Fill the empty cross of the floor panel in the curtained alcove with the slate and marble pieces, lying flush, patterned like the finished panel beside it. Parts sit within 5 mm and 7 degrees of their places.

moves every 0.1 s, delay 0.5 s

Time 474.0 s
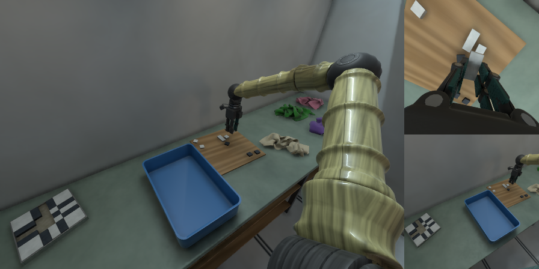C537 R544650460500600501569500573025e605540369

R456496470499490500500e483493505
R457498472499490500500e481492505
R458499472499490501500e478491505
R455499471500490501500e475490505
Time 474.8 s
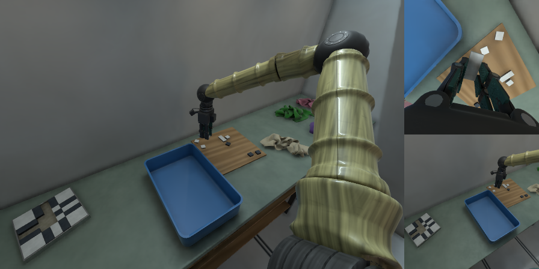C537 R504641433501600500541500591025e591527373

R454500470499490501500e466493505
R454500470499490500500e465495505
R453499468500490500500e463495504
R453499469500490501500e462495502
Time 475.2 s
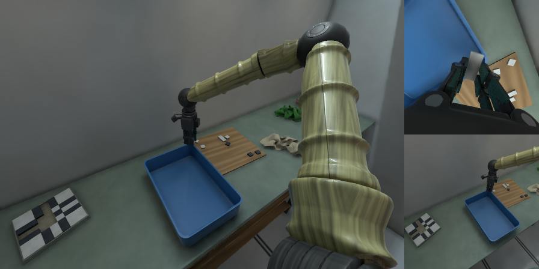C537 R484640420501600501527499596025e578522376

R454499469500490501500e462496501
R454499470500490501500e461498501
R453499470500490501500e460499500
R453500469500490500500e459500499
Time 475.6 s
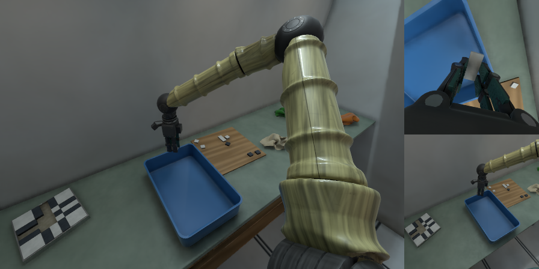C537 R464640407501600500512500599025e562520377

R454500469500490500500e458501498
R454500469500490501500e459501496
R454499470500490501500e459502495
R454499469500490500500e458504494
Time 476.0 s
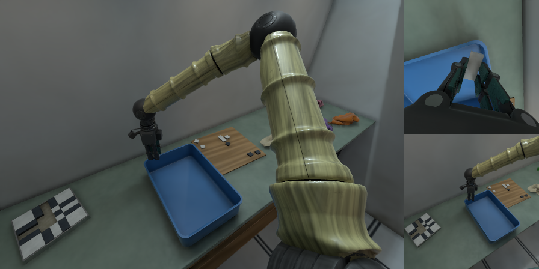C537 R444640394500600500497500600025e544518378

R453499469500489500500e458505493
R453500470500489501500e459506492
R454500470500490501500e459507491
R455500470500491501500e460508489
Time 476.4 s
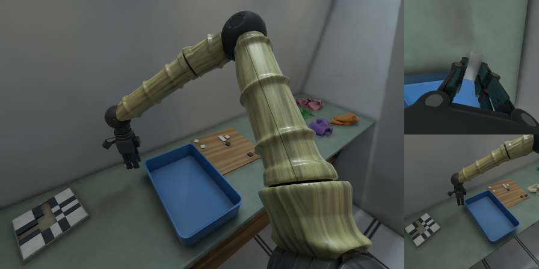C537 R424640381500600500481500598025e525518376

R454501469500490500500e459510488
R454502469500490500500
R455504470500490501500
R454505470500490501500e460515485
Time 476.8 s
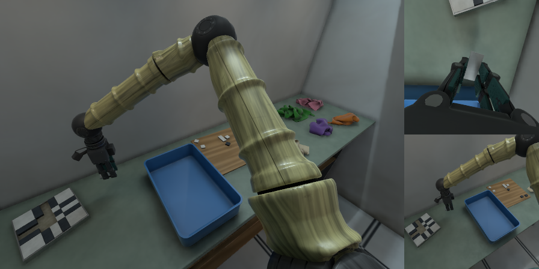C537 R404640367500600500466500594025e507521372

R455506470500490501500e460519485
R455509470500490501500e460520483
R455511470500490500500e460521480
R456514471500490501500e460523479
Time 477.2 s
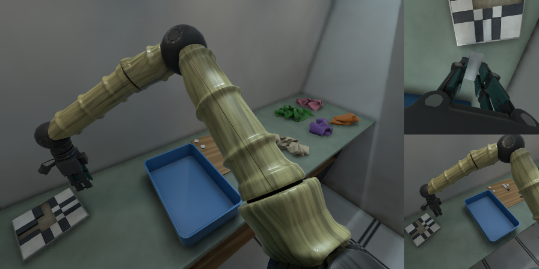C537 R384641354501600500452500588025e488525366

R458518472500490501500e462526479
R462523475500490501500e463529479
R467527479501491501500e468529480
R477529485501493501500e477527486
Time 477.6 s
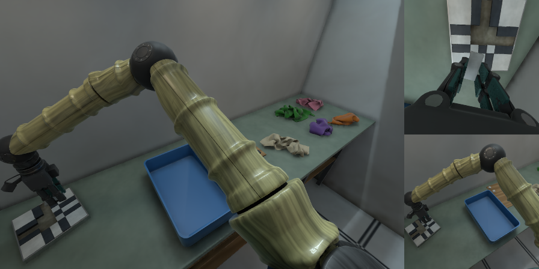C537 R364645341501600500439501580025e470534358

R486528491500494501500
R494522497500496501500
R498515499500497501500
R500509499
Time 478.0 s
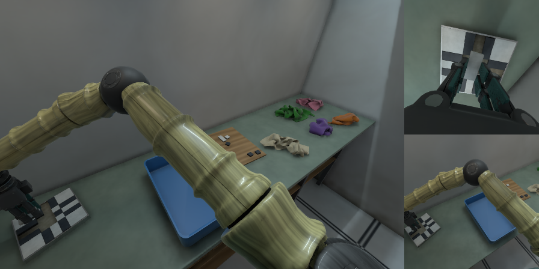C537 R347655330501600500428501570025e455547349

R500504500
R500501501
hold
hold
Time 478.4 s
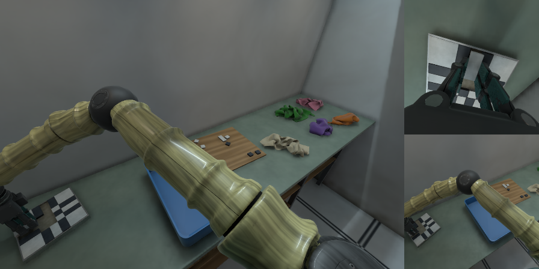C537 R343664327500600500424500565025e450554346

hold
hold
hold
hold
hold
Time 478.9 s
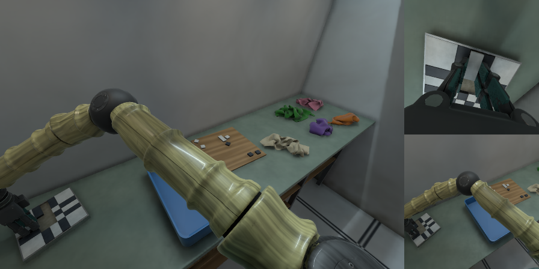C537 R343666327500600500423500564025e450555346

R500501500
R500503500
R500504500
R500504500
hold
R499501499
hold
R500501499
hold
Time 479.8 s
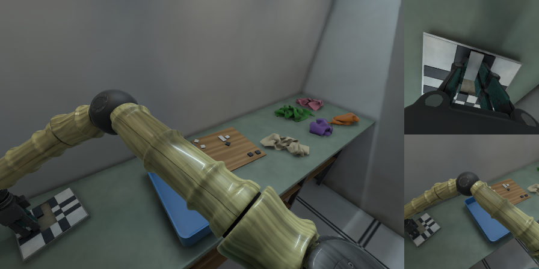C537 R343667327500600500423500564025e449556346

hold
hold
R500500500500500500510
R500499500
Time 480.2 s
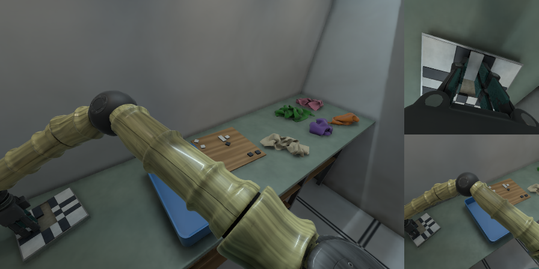C537 R343668327500600500423500564025e449556346

R500498500
R500497500
R501494500
R501489500
R504481503e506489504
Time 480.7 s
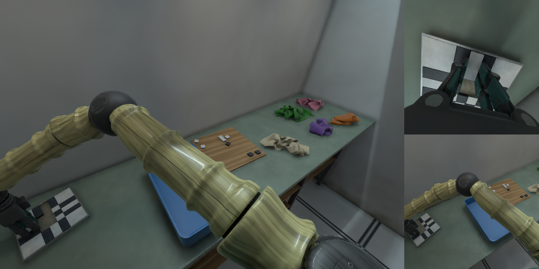C537 R343668327500600500423500564035e449556346

R508474506500501500500e512483508
R517469512e519477513
R528467520500501500500e529470519
R537470526500501499500e536472524
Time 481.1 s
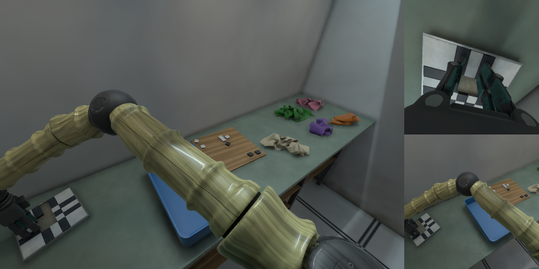C537 R343667327500600500423500564035e449555346

R541476529500502499500e539475525
R543482531e541479525
R544486531499501499500e542482524
R545489532499501499500e543484523
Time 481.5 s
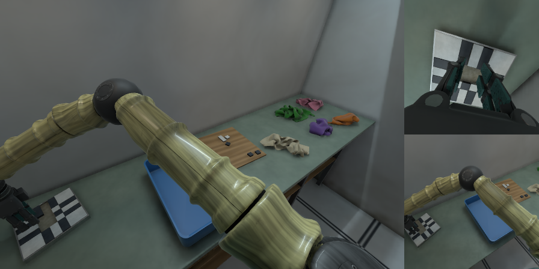C537 R348654331499600500424499565035e458544352

R545492533500502500500e543486521
R544494533e543489520
R545495532500501499500e543492519
R545495532500501499500e543493517
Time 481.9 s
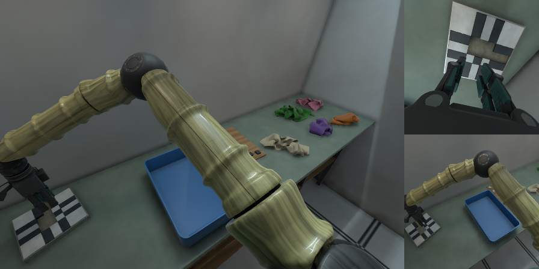C537 R366645344499600501425499567035e476534362

R546497532500501499500e545495516
R545498533500502499500e544496514
R545499533e543497512
R545500533500501499500e543498511
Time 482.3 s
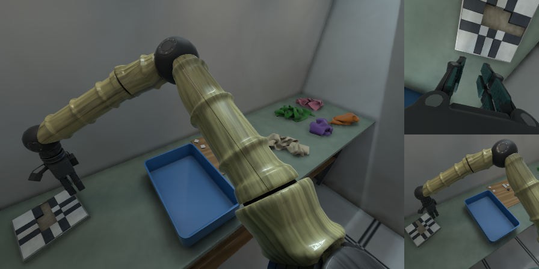C537 R383642356499600500427499568035e490530369

R545500532500501499500e543500510
R545499532500502500500e544500508
R545500532e544502507
R544500532500501499500e543504506
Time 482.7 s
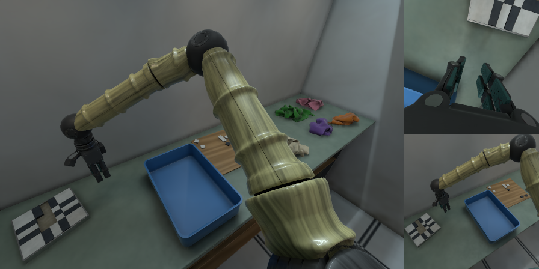C537 R405640372499600500428499570035e515527378

R545500532500501499500e542503504
R545500532e542503502
R545499532500502500500e541505501
R544500532e540507500
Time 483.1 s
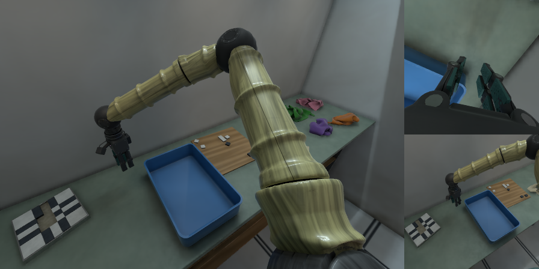C537 R424640386499600500430499571035e534527382

R544500533501502499500e539507499
R544499532e538507498
R545499532500501499500e537508497
R545500532500501500500e536509496
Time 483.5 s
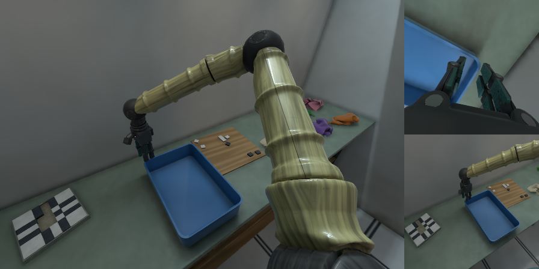C537 R444640401499600500431500572035e553530383

R545500531500501500500e534509495
R545500532500502499500e532510495
R544500532e530509494
R544501532501501499500e528509494
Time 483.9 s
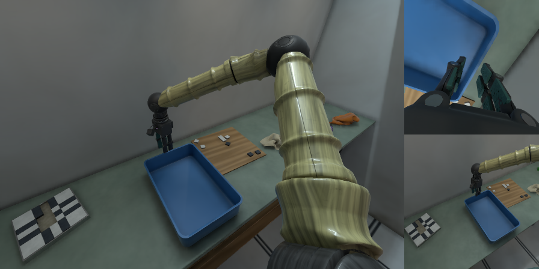C537 R461640413500600500432500574035e567532382

R544501531501501500500e527510494
R545502532501502500500e525511494
R544503532e521512495
R544505532500501499500e518512496
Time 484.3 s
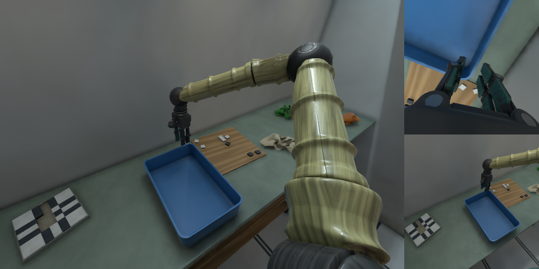C537 R483640429500600499434500575035e585537380

R544506531500501499500e516511496
R544508531501502499500e514512497
R544510531e512513498
R543513531500501500500e509513499
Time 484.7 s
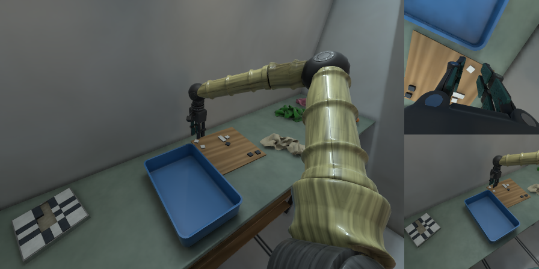C537 R503641443499600500436500576035e596543377

R542517530500501500500e506515501
R538522528501502499500
R534527524
R526529518501501500500
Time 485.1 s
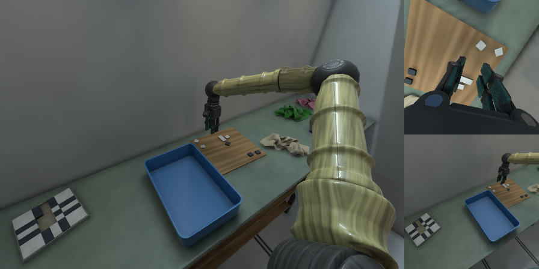C537 R522644457500600500437500578035e603548376

R516528511
R508523506
R503517502501501499500
R499511500
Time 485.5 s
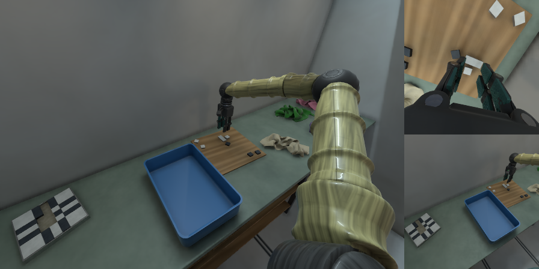C537 R538652469500600499439500579035e604553377

R498505499
hold
R498499498
hold
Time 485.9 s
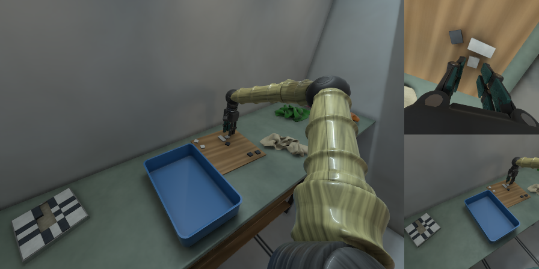C537 R547664475499600499439500579035e601558378

hold
hold
R500500500
hold
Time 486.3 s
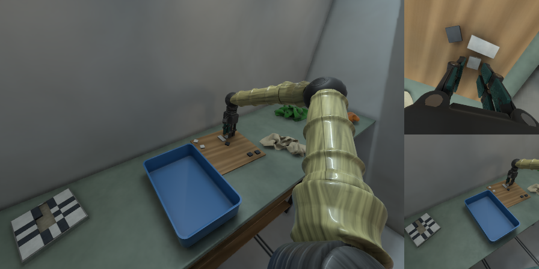C537 R546667474500600500440500580035e600559378

R501503500
R501506500
R501507500e500506501
R499506499
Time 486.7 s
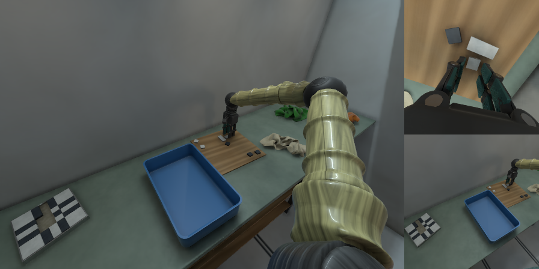C537 R546667474500600500440500580035e600559379

R499503499
R498501499
hold
hold
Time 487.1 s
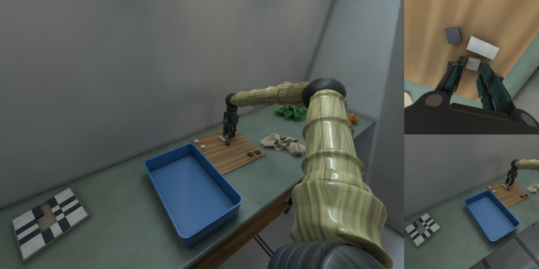C537 R547669475500600500440500580035e600561380

hold
R500499499500500500485
hold
hold
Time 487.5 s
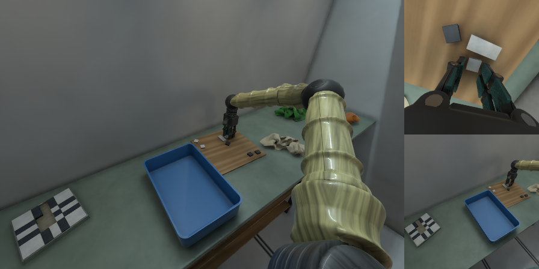C537 R546671475500600500440500580035e599561380

hold
hold
R500500500500500500494
hold
